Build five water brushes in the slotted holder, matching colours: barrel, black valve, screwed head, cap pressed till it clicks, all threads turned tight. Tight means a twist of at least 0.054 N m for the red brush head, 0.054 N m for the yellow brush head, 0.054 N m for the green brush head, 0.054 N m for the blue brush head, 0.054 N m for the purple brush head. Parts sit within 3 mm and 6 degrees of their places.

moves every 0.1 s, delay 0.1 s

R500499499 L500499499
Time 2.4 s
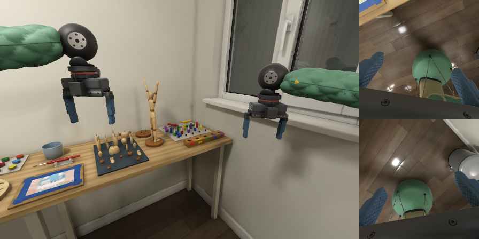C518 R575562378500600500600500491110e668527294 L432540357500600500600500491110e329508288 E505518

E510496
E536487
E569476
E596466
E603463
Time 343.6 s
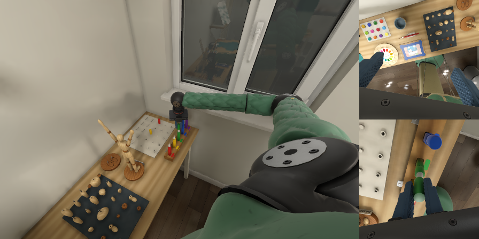C544 R497681415500600500600500508017e614603371 L362529281500600500580500560110e330497160 E463543

R501516498
R500512499
R500511499
R501512499
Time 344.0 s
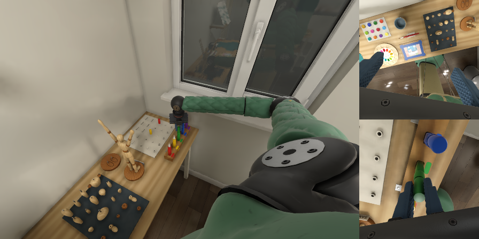C544 R497686415500600500600500508017e613605371 L362529281500600500580500560110e330497161 E463543

R501513498
R501507498
R501494499
R501487499
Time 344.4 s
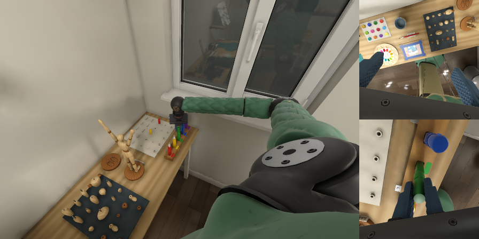C544 R497686415500600500600500508017e613605371 L361530282500600500580500560110e330497162 E463543

hold
R501493498
hold
hold
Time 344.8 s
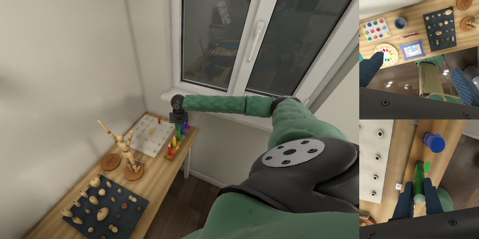C544 R497683414500600500600500508017e614604370 L362529281500600500580500560110e330497160 E463543

hold
hold
R499499500
hold
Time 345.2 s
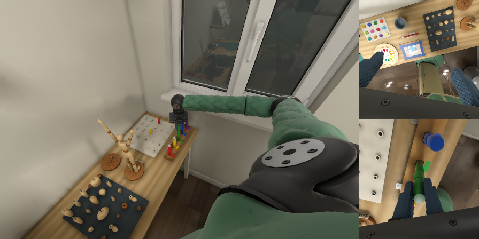C544 R497683415500600500600500508017e614604371 L361529281500600500580500560110e330497160 E463543

hold
hold
hold
R500504499e494503503
R500509499
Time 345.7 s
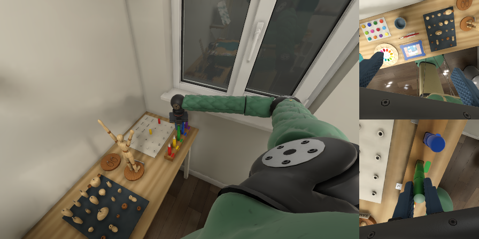C544 R497683415500600500600500508017e613604371 L362529281500600500580500560110e330497160 E463543

R500508499
R500503499500500500513
hold
hold
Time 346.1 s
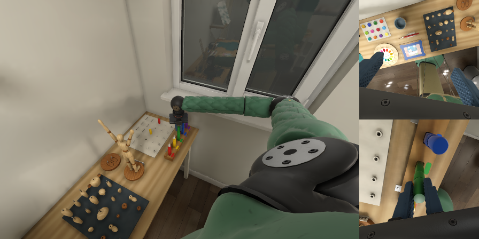C544 R497686415500600500600500508017e613604371 L362529281500600500580500560110e330497160 E463543

hold
R500497499
R500492499
R499486499
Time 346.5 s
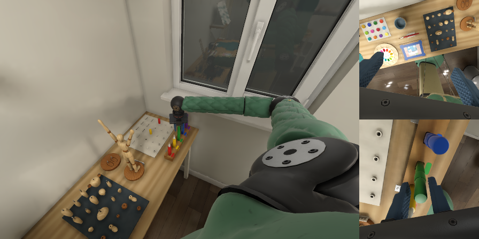C544 R497686415500600500600500508030e613604371 L362529281500600500580500560110e330497160 E463543

R494479501
R485475505
R467482512
R452493519
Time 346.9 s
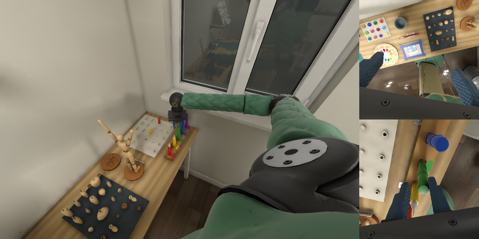C544 R493678416500600500600500508030e608605374 L362529281500600500580500560110e329497160 E463543

R443504521
R441509522e436524516
R444515519e436521513
R446519518e436520510
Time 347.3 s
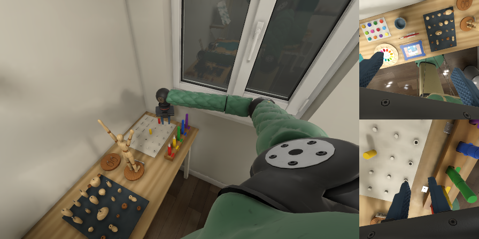C544 R470680425500600499600500508030e585614380 L362529281500600500580500560110e330497160 E463543

R449525516
R453529515
R464535510
R477536506
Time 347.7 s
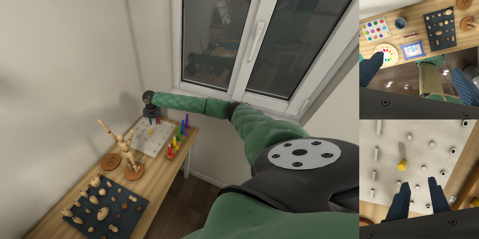C544 R450691432500600499600500508030e564621381 L362529280500600500580500560110e330497160 E463543

R488530502
R495519500
R499507500
hold
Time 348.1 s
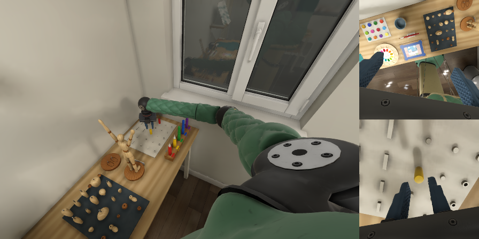C544 R446702433501600500600499508030e559625379 L362529280500600500580500560110e331497159 E463543

R501499500
hold
hold
hold
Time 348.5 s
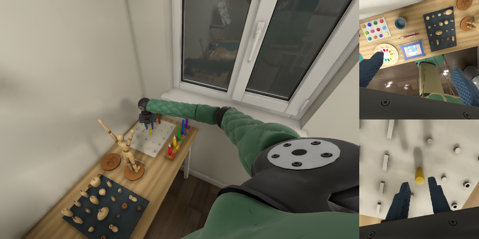C544 R445702433500600500600500508030e558625379 L362529280500600500580500560110e330497160 E463543

R502499500
R503498500
hold
hold
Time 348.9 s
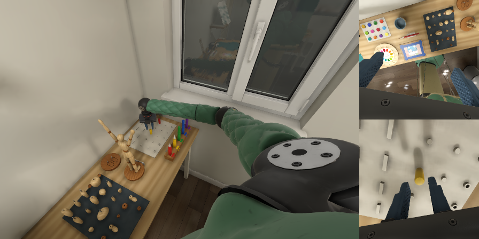C544 R446702433500600500600500508030e559625379 L362529280500600500580500560110e331497160 E463543

hold
R501499500
R501501500
R501505500
R501512500
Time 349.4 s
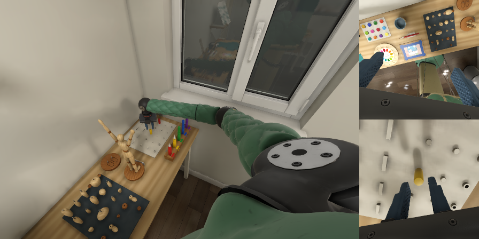C544 R446703433500600500600500508030e559626379 L362529281500600500580500560110e331497160 E463543

R501519500e487506497
R501521499e487506497
R501516499
R501510499
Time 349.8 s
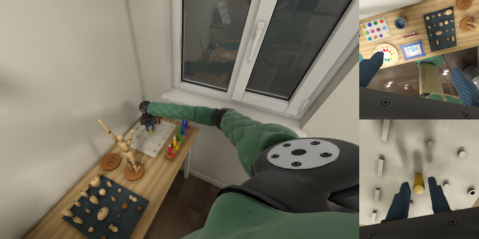C544 R446711433500600500600500508030e557628378 L362529280500600500580500560110e331497160 E463543

R501504500
R501501500
hold
R501499499500500501470
